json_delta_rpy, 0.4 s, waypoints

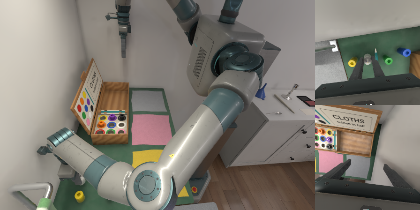R 471 -374 1127, 0 0 -100, 0 -100 0, 128. L 642 308 842, 0 0 -100, 0 -100 0, 30. Camera 429 639 1546, -17 -74 -65, -98 13 12

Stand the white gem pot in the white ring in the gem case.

{"right": {"position": {"x": -0.5, "y": -0.7, "z": 0.0}, "rotation": {"roll": 0.1, "pitch": -0.1, "yaw": 0.0}}, "left": {"position": {"x": -6.5, "y": -12.5, "z": 88.3}, "rotation": {"roll": 0.0, "pitch": 0.1, "yaw": 0.0}, "grip": 0.19}}
